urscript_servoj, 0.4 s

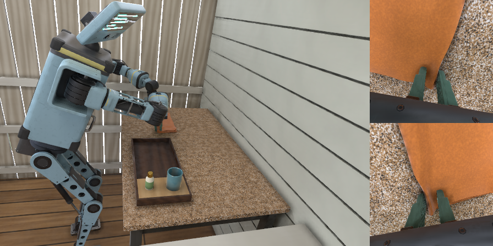R joints 92 0 -90 79 64 -86 -6, 465 73 16, 10 -1 -99, 99 -6 10, 21. L joints 88 57 -84 105 68 -75 -43, 479 303 16, 10 0 -100, -99 6 -10, 20. Torso joints 440. Base. Camera 117 -1199 699, 34 84 -43, 94 -32 13
servoj([1.6042, -0.0058, -1.5767, 1.3755, 1.1107, -1.4932, -0.1090]) # right
rq_move(206) # right
servoj([1.5336, 0.9881, -1.4690, 1.8370, 1.1939, -1.3160, -0.7486]) # left
rq_move(209) # left
set_torso([0.440])
set_base([0.000, 0.000, 0.0000])

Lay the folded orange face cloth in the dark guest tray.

servoj([1.6048, -0.0223, -1.5709, 1.3055, 1.1240, -1.4825, -0.1614]) # right
rq_move(237) # right
servoj([1.5384, 0.9555, -1.4653, 1.7778, 1.2044, -1.3174, -0.7771]) # left
rq_move(239) # left
set_torso([0.439])
set_base([0.000, 0.000, 0.0002])
